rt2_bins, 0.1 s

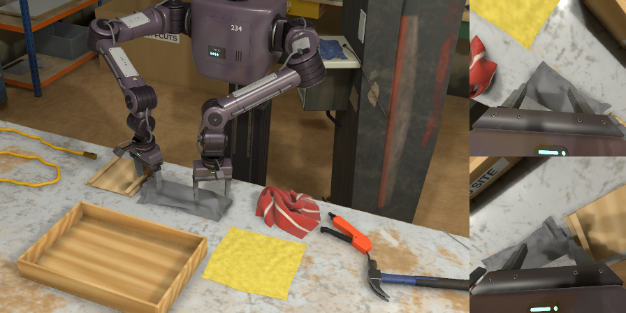R 502 -106 80, -8 4 -100, -42 -91 0, 84. L 498 106 79, -8 -5 -100, 52 -85 1, 84. Base. Camera 1834 669 1114, -80 -29 -53, -37 93 3

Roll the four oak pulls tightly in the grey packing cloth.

0 126 129 128 130 130 115 60 126 126 128 126 129 142 54 128 128 128
